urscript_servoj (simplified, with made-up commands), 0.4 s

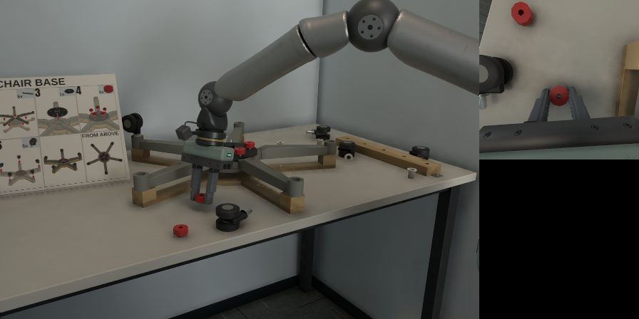R joints -17 61 -5 62 22 55 91, 695 217 30, 1 24 -97, 100 2 1, 29. Torso joints 460. Camera 75 974 427, 54 -79 -30, -82 -57 1
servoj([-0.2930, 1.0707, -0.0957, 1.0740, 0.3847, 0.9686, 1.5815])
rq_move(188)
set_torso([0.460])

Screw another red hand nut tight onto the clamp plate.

servoj([-0.2173, 0.9940, -0.0254, 1.0358, 0.2492, 1.0576, 1.1207])
rq_move(211)
